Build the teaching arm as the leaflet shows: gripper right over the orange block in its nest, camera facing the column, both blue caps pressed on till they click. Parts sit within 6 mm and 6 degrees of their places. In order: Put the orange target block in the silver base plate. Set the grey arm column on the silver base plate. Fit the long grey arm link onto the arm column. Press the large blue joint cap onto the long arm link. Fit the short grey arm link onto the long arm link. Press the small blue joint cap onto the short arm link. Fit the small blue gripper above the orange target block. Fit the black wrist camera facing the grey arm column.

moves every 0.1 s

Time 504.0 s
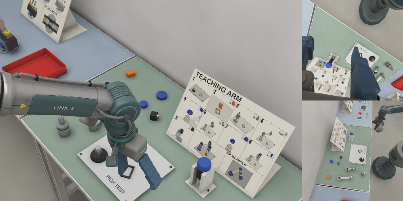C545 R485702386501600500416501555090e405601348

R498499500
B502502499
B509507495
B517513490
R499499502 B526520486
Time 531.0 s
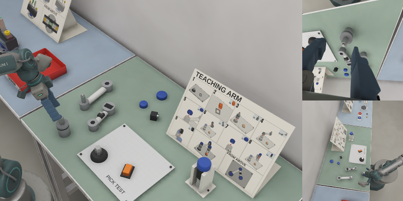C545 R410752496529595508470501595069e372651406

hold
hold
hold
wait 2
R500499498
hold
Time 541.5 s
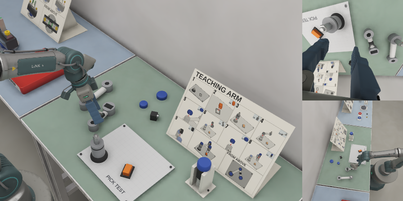C545 R452744485525597504472503596068e373650415

R497513552498493505500
R497515552498493505500
R497516552499493505500
R497516551499492504500
R497515551499492504500
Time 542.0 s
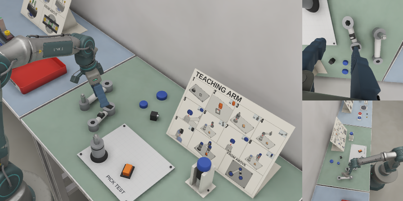C545 R451752514516599502459505591069e389654437

R497515551499493505500
R498516552499493505500
R498516552499493505500
R497516551500493505500
R497516550500493504500
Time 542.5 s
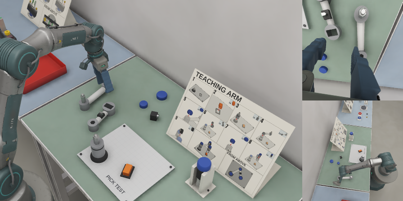C545 R450760542507600500447503585069e400665461

R498517548500493504500
R498518544500494504500
R499518534500495503500
R499516523501496502500
R500513512
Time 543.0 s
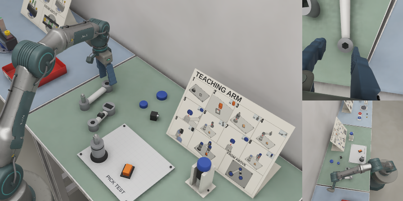C545 R449769561501600499439501579069e407680479

R500509504501500501500
R500504500
R500501499
hold
hold
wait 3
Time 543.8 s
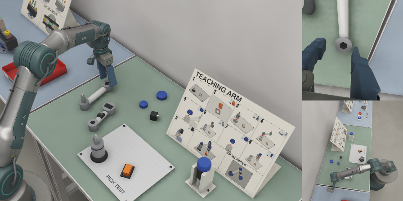C545 R449772562500600500439500579069e407681480

R499504498500499500500
R499510497
R499516496
R499517495
R500513495500499500500
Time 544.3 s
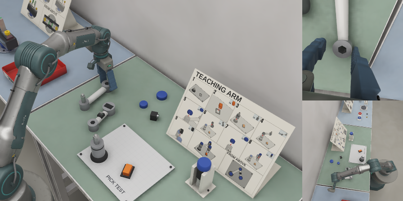C545 R449778561500600499439501579069e408682481

R501507496
R501502497
hold
hold
R500499499501500499460
